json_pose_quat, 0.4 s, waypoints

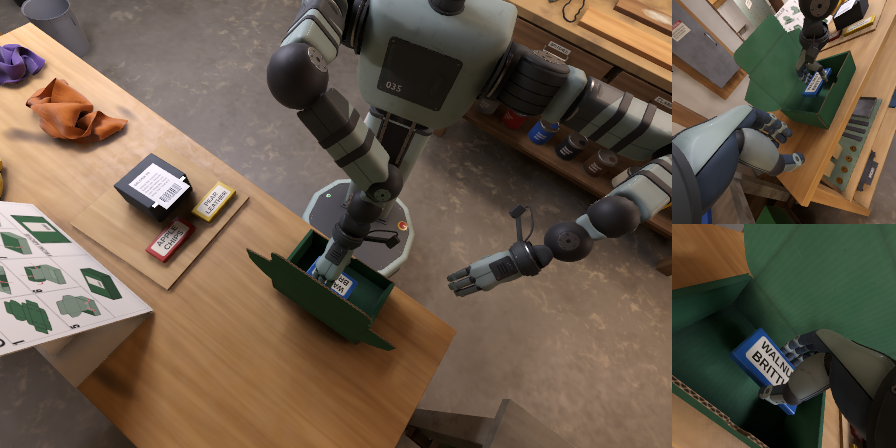R 497 -2 67, 1 -1 -100, 98 -20 1, 50, tips 12 8 104, 17 71 105, 3 71 105, -10 71 102. L 418 242 160, -1 -22 -98, -76 64 -13, 26, tips 13 -20 104, 17 -59 105, 4 -59 105, -10 -59 102. Base. Camera 740 19 805, -45 -8 -89, -37 92 11
{"right": {"position": [0.497, -0.002, 0.067], "rotation": [0.007, 0.775, 0.632, 0.002], "gripper": 0.050, "thumb": [0.012, 0.008, 0.104], "index": [0.017, 0.071, 0.105], "middle": [0.003, 0.071, 0.105], "ring": [-0.010, 0.071, 0.102]}, "left": {"position": [0.418, 0.242, 0.160], "rotation": [0.051, 0.415, -0.903, 0.098], "gripper": 0.026, "thumb": [0.013, -0.020, 0.104], "index": [0.017, -0.059, 0.105], "middle": [0.004, -0.059, 0.105], "ring": [-0.010, -0.059, 0.102]}, "base": [0.000, 0.000, 0.000]}

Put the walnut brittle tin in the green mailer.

{"right": {"position": [0.496, -0.003, 0.021], "rotation": [0.008, 0.774, 0.633, 0.004], "gripper": 0.035, "thumb": [0.013, 0.038, 0.098], "index": [0.017, 0.054, 0.103], "middle": [0.003, 0.060, 0.103], "ring": [-0.010, 0.066, 0.102]}, "left": {"gripper": 0.027, "index": [0.017, -0.058, 0.105], "ring": [-0.010, -0.059, 0.103]}}
